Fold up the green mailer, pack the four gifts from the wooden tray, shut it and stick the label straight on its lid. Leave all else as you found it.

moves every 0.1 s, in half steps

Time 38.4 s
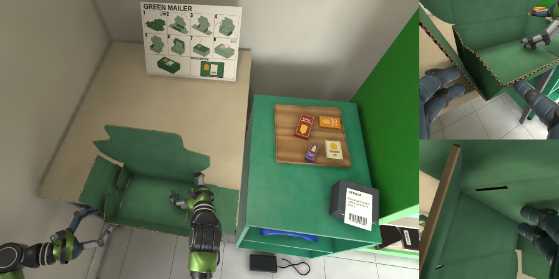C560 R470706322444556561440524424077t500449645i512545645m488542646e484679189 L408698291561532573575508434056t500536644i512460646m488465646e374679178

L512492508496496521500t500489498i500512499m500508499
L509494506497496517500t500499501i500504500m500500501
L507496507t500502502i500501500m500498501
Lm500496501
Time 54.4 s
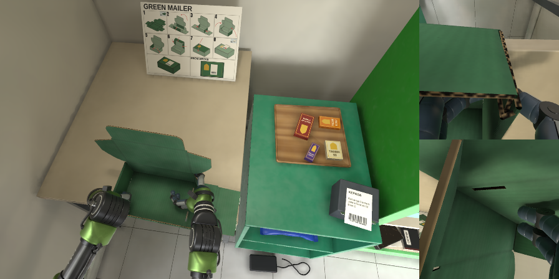C560 R470706322444556562441525424077t500448645i512542645m488542646e483679188 L415708312502593536402495519005t500513641i512490642m488491643e389674216

L505502505499500496500
L505502503498500492500t500478489i500509497
L505502505498502488500t500479489m500511496
L503502505496502480500
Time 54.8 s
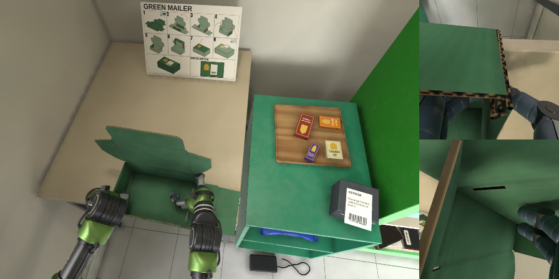C560 R470706322444556562441525424077t500448645i512542645m488542646e484679188 L415707312506593536402498519004t500511641i512490643m488490644e389674216

L501500506495500475500
L501500506494500469500m500512495
L501500506493500465500
L501500506493500467500t500479488i500513495m500516493
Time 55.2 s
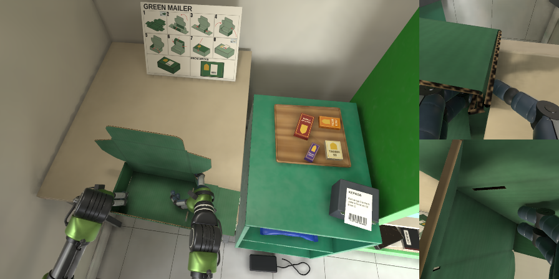C560 R470706322444556562441525424077t500448645i512542645m488542646e484679188 L414707312520592533403514519003t500510641i512489644m488489645e386675215

L501500506494500471500
L503500505496500480500
hold
hold
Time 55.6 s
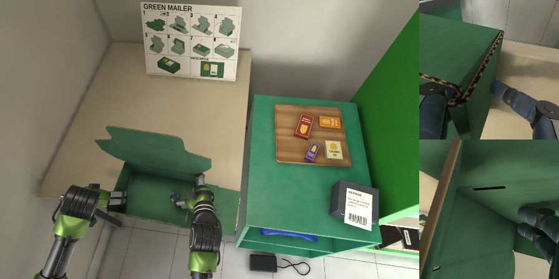C560 R470706322444556562441525424077t500448645i512542645m488542646e484679188 L414707312532590530406527519003t500509640i512490644m488488646e383675215

hold
L505500505500500502500
L507500505502500512500
L509502504505500525500t500480490m500518492
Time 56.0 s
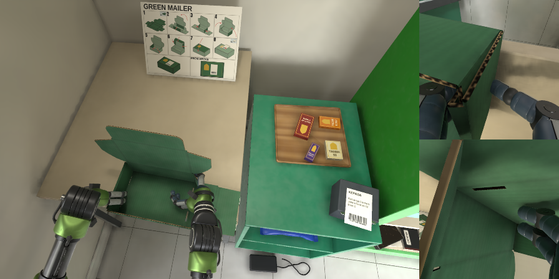C560 R470706322444556562441525424077t500448645i512542645m488542646e484679188 L414707312529591531405524519003t500509640i512489644m488488646e384675215

L511502504507500535500
L511504502508500541500
L511506504509500543500
L511508504511500543500
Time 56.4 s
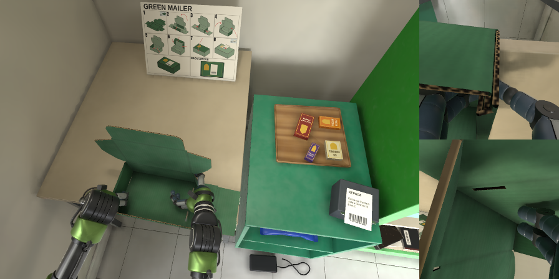C560 R470706322444556562441525424077t500448645i512542645m488542646e484679188 L414707312508593535402501520003t500509641i512489644m488489645e387674216

L511510504511500543500
L511512502513500542500
L511514502512500540500t500478487m500515494
L511516502511502536500
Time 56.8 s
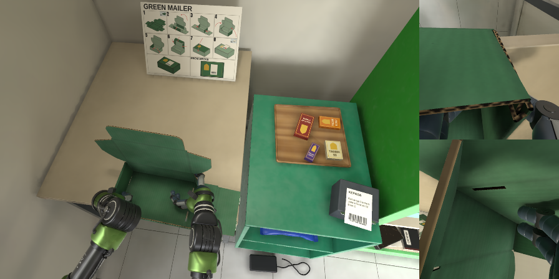C560 R470706322444556562441525424077t500448645i512542645m488542646e483679188 L415707312487590542404477519004t500511642i512489644m488491644e391674216

L509514504507502527500t500477486m500513495
L505514505
Li500512496m500510496
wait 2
L503518505
L503522505
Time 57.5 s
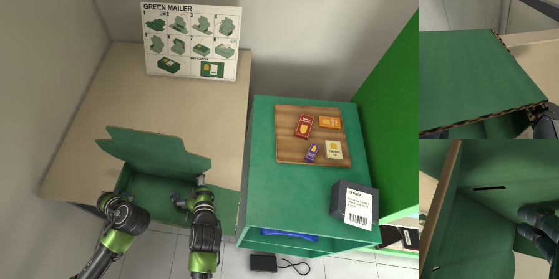C560 R470706322444555562441525424077t500448645i512541645m488542646e483679188 L415708312480587544407469518004t500512643i512489643m488492644e393673216

L504526507
L504530507t500477487i500515494m500515492
L504534509
L502536510
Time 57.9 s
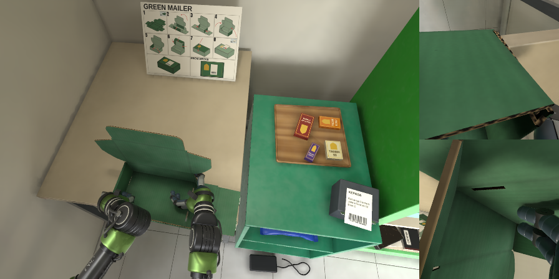C560 R470706321444555562441525424077t500448645i512541645m488542646e484679189 L415708312479587545407469518004t500513643i512490642m488493643e393673216

L502536510
hold
hold
Li500512496m500512495
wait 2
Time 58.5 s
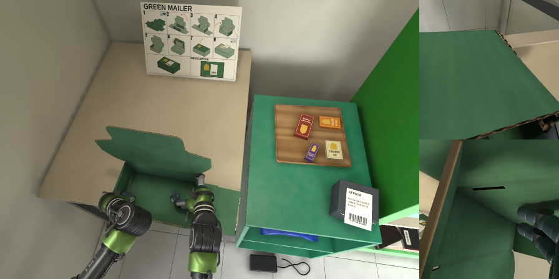C560 R470706321444555562441525424077t500447645i512541645m488542646e484679189 L416709312479587545407469518004t500515643i512492641m488495641e394673216

L497522507495502497500
L496510503495502493500
L496500501492500491500
L498492498494500489500t500481492i500509497m500509497
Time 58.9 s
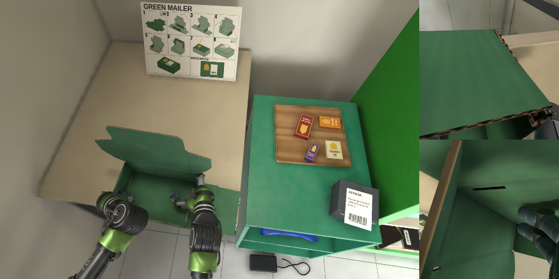C560 R470706322444555562441525424077t500448645i512542645m488542646e484679189 L415708312482588543406472519004t500514643i512491642m488494642e393673215

L500490500494500489500t500494498i500504499m500504499
L500488502496500491500t500502500i500500499m500501499
L503488504496500491500t500503500i500499499m500499499
L503486505496500491500t500503499
